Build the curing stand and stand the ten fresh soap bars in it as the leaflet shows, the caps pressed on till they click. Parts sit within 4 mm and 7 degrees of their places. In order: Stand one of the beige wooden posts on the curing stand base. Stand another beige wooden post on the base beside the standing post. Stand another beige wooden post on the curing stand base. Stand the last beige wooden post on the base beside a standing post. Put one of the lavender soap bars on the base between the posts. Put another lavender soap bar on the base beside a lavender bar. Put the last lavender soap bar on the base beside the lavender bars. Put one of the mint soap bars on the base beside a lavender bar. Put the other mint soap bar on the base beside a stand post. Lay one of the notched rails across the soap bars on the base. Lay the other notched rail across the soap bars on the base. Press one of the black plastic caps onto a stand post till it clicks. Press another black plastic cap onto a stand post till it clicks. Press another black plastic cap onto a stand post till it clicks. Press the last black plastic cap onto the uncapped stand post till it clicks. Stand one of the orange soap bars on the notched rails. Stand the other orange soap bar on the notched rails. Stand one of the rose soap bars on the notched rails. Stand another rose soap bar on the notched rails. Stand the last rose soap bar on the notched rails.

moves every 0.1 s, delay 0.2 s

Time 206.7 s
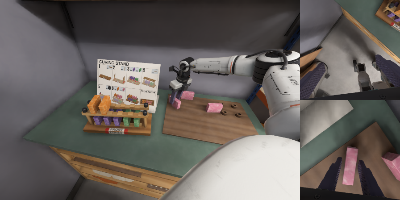C540 R541625393492599512583500556030e590536328 L397536280500600500581500559128e404485206 E464540

hold
R500498500
R499488500
R498475499
R495462497500501500500
R491454496500502500500e501485498
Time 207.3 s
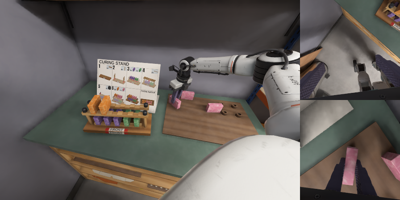C540 R541623393492599512583500556024e591536328 L397536280500600500581500559128e404485206 E464540

R482453492499504500500
R474457488499506500500
R466465485500508499500
R460472482500509500500
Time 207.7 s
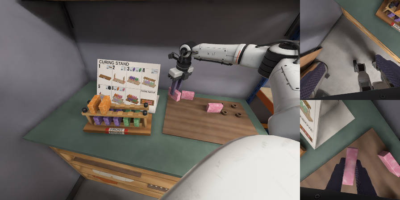C540 R536604391492599512585500553024e591530327 L397536280500600500581500559128e404485206 E464540

R456479480500509500500
R454484480500510500500e473483508
R453489479499510500500
R453491479499510500500
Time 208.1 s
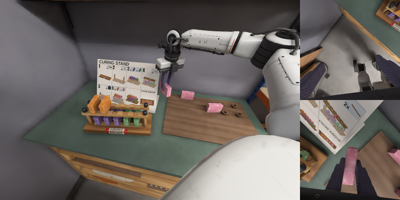C540 R519591383494599513591500541024e584525330 L397536280500600500581500559128e404485206 E464540

R453492479500510501500
R452492479500511501500
R452491478500511500500
R452491478500510500500
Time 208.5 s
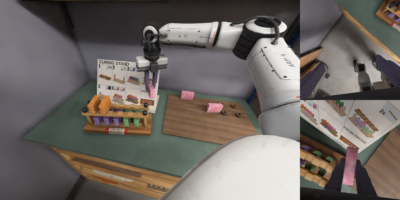C540 R498587374497599513597500526024e569519333 L397536280500600500581500559128e404485206 E464540

R453492479500510501500e458488497
R453493479500511501500
R454498479500510500500
R457506480500509500500
